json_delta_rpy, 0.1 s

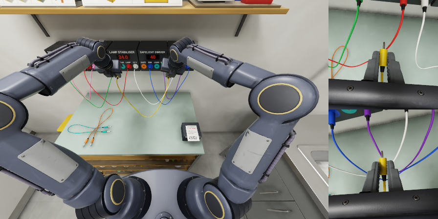R 598 -25 389, 55 18 -81, 1 -98 -21, 12. L 596 265 389, 56 0 -83, 1 -100 0, 12. Base. Head 0 50. Camera 50 0 739, 64 0 -77, 0 -100 0

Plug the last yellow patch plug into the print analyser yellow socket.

{"right": {"position": {"x": 0.0, "y": -1.5, "z": 0.0}, "rotation": {"roll": 0.2, "pitch": 0.0, "yaw": 0.0}, "grip": 0.00}, "left": {"position": {"x": 0.0, "y": -1.5, "z": 0.3}, "rotation": {"roll": 0.1, "pitch": 0.0, "yaw": 0.0}, "grip": 0.00}, "base": {"forward": 0.0, "left": 8.2, "turn_left": 0.0}}
